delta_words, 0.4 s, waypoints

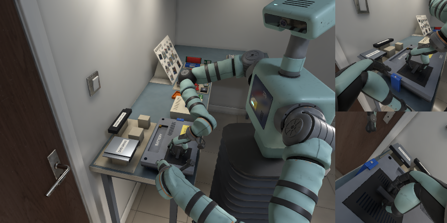R 60 704 699, -1 100 -1, -97 -1 23, 22, tips 12 25 102, 17 57 103, 4 62 103. L 32 641 553, 44 76 47, 73 0 -68, 81, tips 13 10 103, 18 -89 104, 3 -89 105. Base. Camera 777, 1 56 83, 100 -2 0

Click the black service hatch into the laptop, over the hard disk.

R down 10 tipright 1 open 59t503455497i500527501m500519501 L left 2 near 1 tipaway 0 B500501500
